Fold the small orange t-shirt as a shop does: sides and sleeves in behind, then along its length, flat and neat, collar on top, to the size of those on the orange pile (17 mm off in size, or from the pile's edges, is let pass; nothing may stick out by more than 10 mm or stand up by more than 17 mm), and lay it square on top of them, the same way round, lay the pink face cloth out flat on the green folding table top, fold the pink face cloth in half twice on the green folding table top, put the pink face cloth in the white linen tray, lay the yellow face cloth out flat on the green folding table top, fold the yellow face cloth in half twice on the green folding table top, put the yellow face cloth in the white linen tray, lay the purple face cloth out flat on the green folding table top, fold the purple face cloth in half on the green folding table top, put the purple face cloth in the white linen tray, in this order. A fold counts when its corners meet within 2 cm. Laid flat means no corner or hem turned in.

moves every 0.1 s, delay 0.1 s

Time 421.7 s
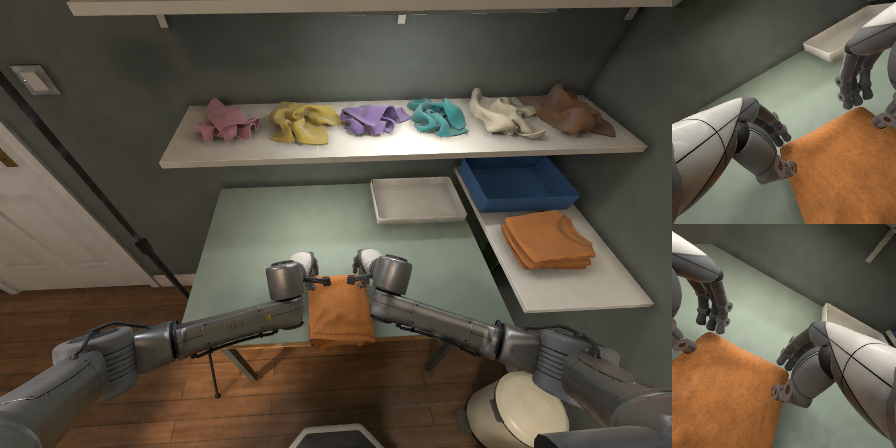C550 R516692359482598499495501600032t515527634i525575636m507575635r488575631e596630281 L482692358517599501505500400032t515473634i524425635m507425636r489425632e403627281

hold
R500501500 L500502499
R500504499 L500504499
R500506499 L500506499
R500507499 L500507499
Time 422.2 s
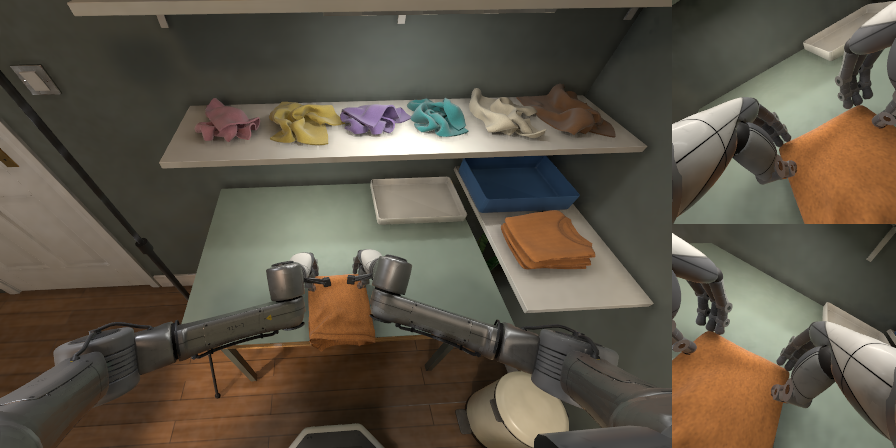C550 R516693359482598499495501600032t515527634i525575636m507575635r488575631e596630281 L482693358517599501505500400032t515473634i524425635m507425636r489425632e403627281

R500508499 L499508499
R500509499 L499508499e502500502
R500508499 L500508499
R500507499 L499508499
R500506499 L500506499
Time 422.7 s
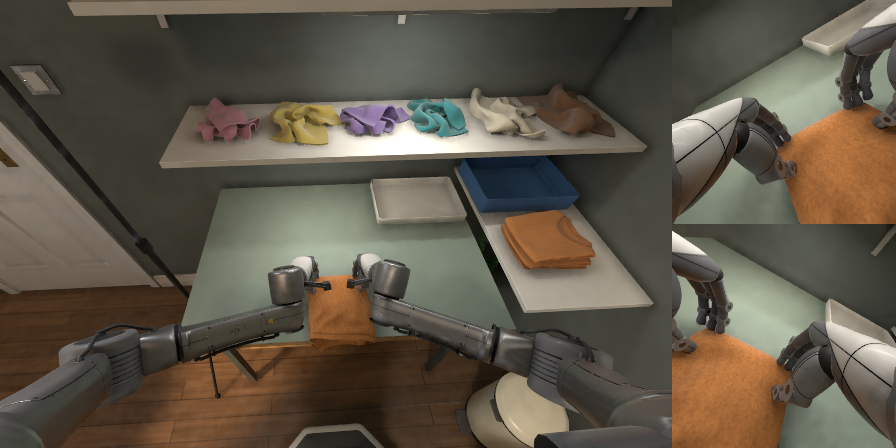C550 R516697359482598498495501600032t515527634i525575636m507575635r488575631e594631280 L482698358517599501505500400032t515473634i524425635m507425636r489425632e405628281

R500504499 L500504499
hold
hold
hold
R500502499m499502500 L500501499i501499500
R500503499 Lm500499499
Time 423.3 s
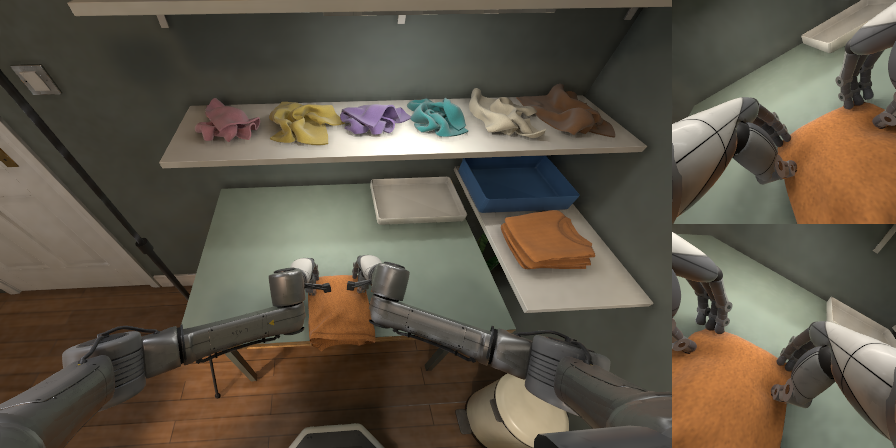C550 R516699360482598499495500600031t515527634i525575636m507574635r488575631e593632279 L482700358517599501505500400031t515473634i524426635m507425636r489425632e406629280

Rt500499500 L500501499
R499501499m500502501
hold
Lm499500501
Rm501502501
hold
Rm501502502 L500499499t500501501
L499492499
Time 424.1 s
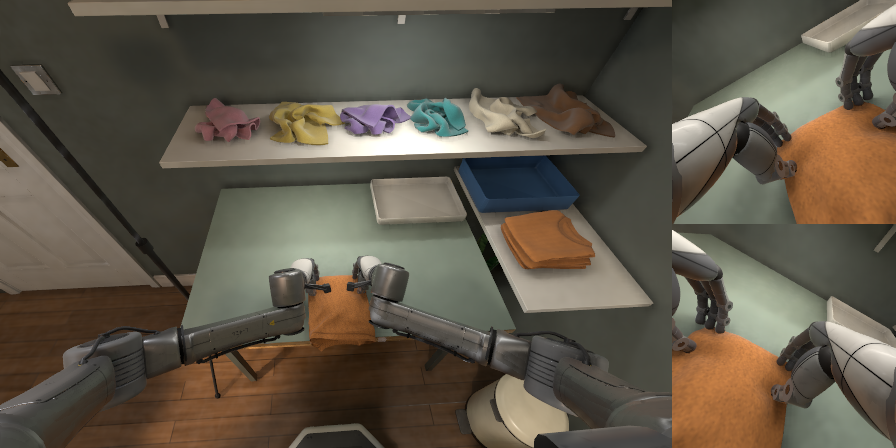C550 R516700360482598499495500600032t515527634i525575636m506575635r488575631e593632279 L482700358517599501505500400031t515473634i525425635m506425635r489425632e406629280

L498484499t500502501
Ri500500499 L496479498t500501500m501500500
L492477496t500500499
R499492498500500497500t500499501m500503501 L485478491502500499500t500499499e478492495
R498481498501500493500 L476481485504500498500e471493485
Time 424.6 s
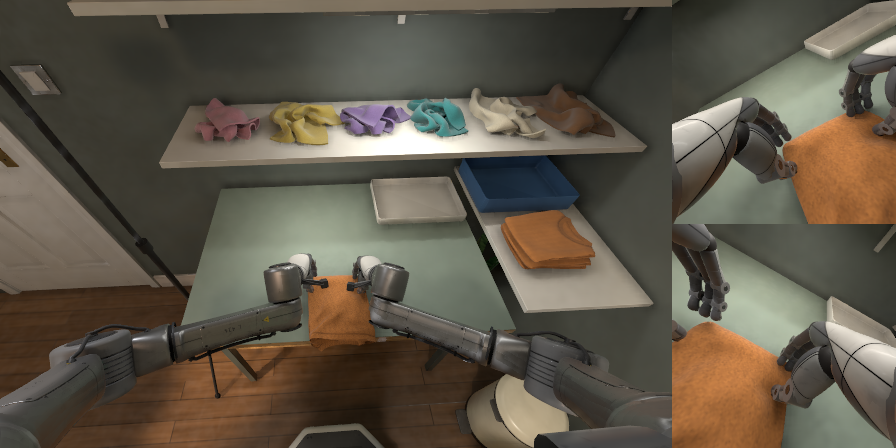C550 R516700360482598499495500600032t515527634i525575635m507574636r488575631e593632279 L480692357517599501505501400033t514474635i525425635m507425635r489425632e401627280

R492477499501499494500i500500501 L471486479506499498500e469495475
R485479499m500499499 L469489476506499498500
R479486498t500501499 L472493475506499499500
R475494499e481502511 L475496475506499499500
R479504499m500499500 L479497474506499499500
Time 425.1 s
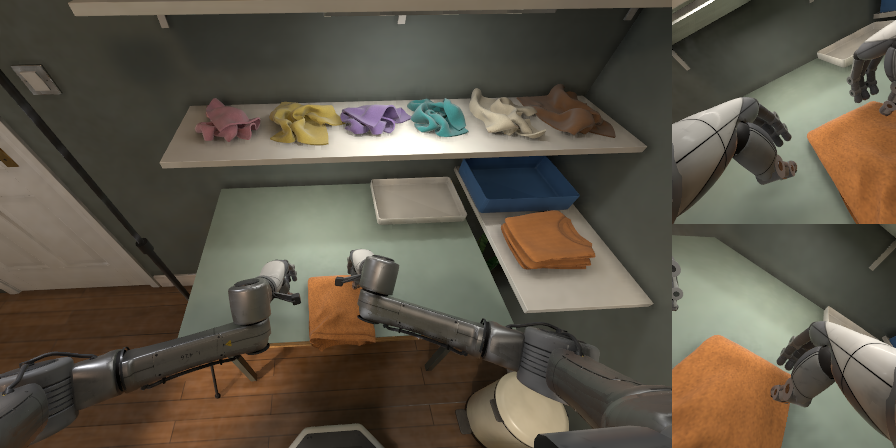C550 R511691359489599500495500600033t514526635i525575636m507576636r488575631e590632283 L466685347520597512507511401032t515474634i525425635m507425635r489425632e385624266

R486512499 L480498473506499500500
R492516499 L483499473505499501500e486498470
R498519499500500500500 L486499474505499501500e489498473
R501516499 L490500478504499500500e492499477
R501510499 L493501483503499500500e495499482
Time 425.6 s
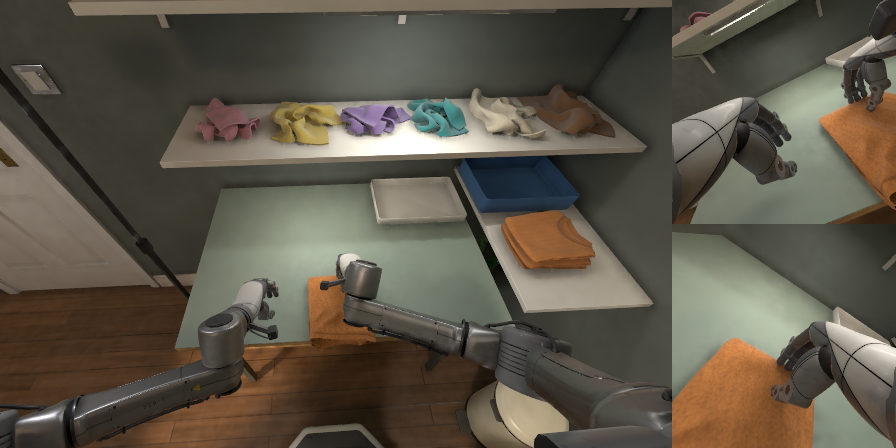C550 R504697359490599499495500600032t515527634i525575636m507575636r488575631e583634284 L456683335519596521509520402032t515474634i525425635m507425635r489425632e377624248

L496500490
hold
R501492499
R500481499r500501501
R494476499
